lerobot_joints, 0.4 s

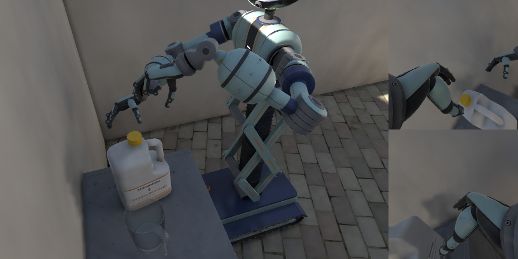R joints 66 16 -73 80 20 -28 124, 695 125 176, 20 92 -34, 98 -20 2, 96, tips 15 -12 123, 21 103 125, 4 106 125, -13 106 122. L joints 107 65 -74 100 83 -69 9, 596 329 401, 32 5 -95, -86 43 -27, 66, tips 15 -6 124, 24 -87 126, 6 -87 125, -10 -40 66. Torso joints 455. Camera 694 1029 902, -22 -71 -67, -95 31 -1
{"right_j1.pos": 66.4, "right_j2.pos": 15.9, "right_j3.pos": -73.3, "right_j4.pos": 79.8, "right_j5.pos": 20.3, "right_j6.pos": -27.9, "right_j7.pos": 123.9, "right_grip.pos": 100, "right_thumb_x.pos": 14.8, "right_thumb_y.pos": -12.1, "right_thumb_z.pos": 122.8, "right_index_x.pos": 20.9, "right_index_y.pos": 102.5, "right_index_z.pos": 125.3, "right_middle_x.pos": 3.8, "right_middle_y.pos": 106.2, "right_middle_z.pos": 125.3, "right_ring_x.pos": -12.5, "right_ring_y.pos": 106.3, "right_ring_z.pos": 122.0, "left_j1.pos": 106.8, "left_j2.pos": 65.0, "left_j3.pos": -73.6, "left_j4.pos": 99.9, "left_j5.pos": 83.3, "left_j6.pos": -68.8, "left_j7.pos": 9.1, "left_grip.pos": 69, "left_thumb_x.pos": 15.3, "left_thumb_y.pos": -6.1, "left_thumb_z.pos": 124.4, "left_index_x.pos": 23.6, "left_index_y.pos": -87.4, "left_index_z.pos": 125.6, "left_middle_x.pos": 5.8, "left_middle_y.pos": -87.4, "left_middle_z.pos": 125.0, "left_ring_x.pos": -10.1, "left_ring_y.pos": -40.4, "left_ring_z.pos": 65.9, "t1.pos": 454.9}

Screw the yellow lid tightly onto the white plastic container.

{"done": true}
